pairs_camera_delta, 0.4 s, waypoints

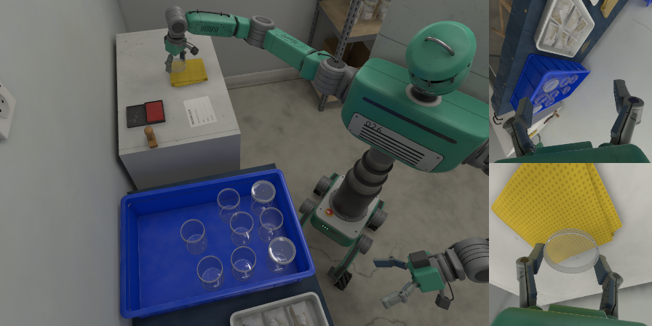R -293 -420 1290, -21 45 87, -53 70 -49, 80. L 329 293 745, -84 37 39, -25 37 -89, 116. Base. Camera 1044, 2 -56 -83

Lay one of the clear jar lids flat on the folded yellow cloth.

R: position x=+0 y=+2 z=-1 rotation rx=+0.0 ry=+0.0 rz=-0.1 grip=-10 | L: position x=+0 y=+0 z=+0 rotation rx=+0.1 ry=-0.1 rz=+0.1 | base forward=+0 left=+0 turn_left=+0.0
